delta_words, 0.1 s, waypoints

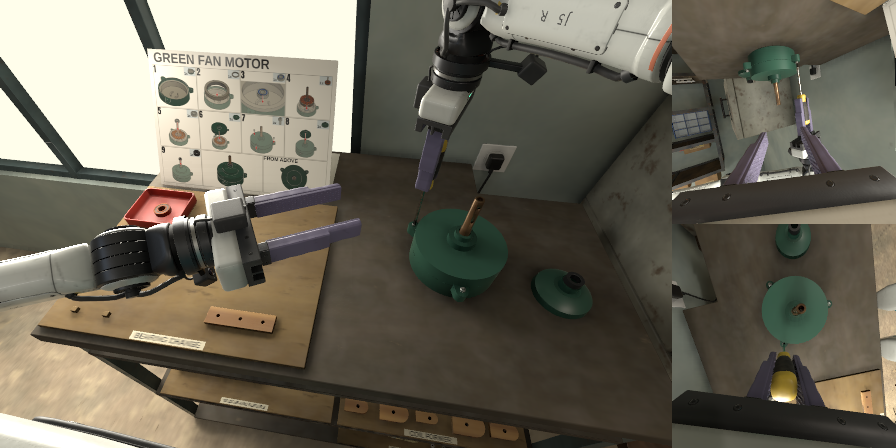R 158 359 424, 0 100 0, -50 0 -87, 29. L 7 310 297, 93 6 35, -35 0 94, 60. Base. Head 12 49. Camera 534, 0 75 66, 100 0 0

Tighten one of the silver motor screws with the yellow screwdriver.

R up 6 ccw 2 close 29 L right 1 tipaway 0 B500500500 E498499
